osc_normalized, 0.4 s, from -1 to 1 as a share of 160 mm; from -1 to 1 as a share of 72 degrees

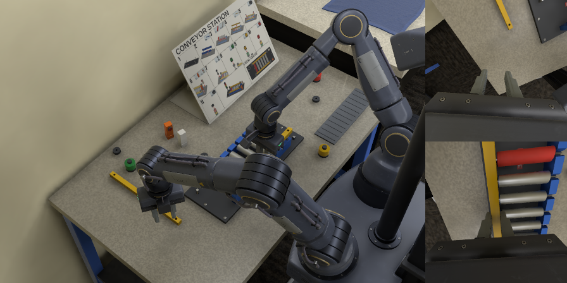R 401 -20 96, 0 0 -100, 100 2 0, 15. L 434 376 216, 0 0 -100, -56 -83 0, 34. Base. Camera -188 850 1447, 43 -47 -77, -76 -65 -3

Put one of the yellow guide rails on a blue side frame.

[0.000, 0.000, -0.036, 0.000, 0.000, 0.000, 1.00, 0.000, 0.000, 0.000, 0.000, 0.000, 0.000, 0.39, 0.000, 0.000, 0.000]
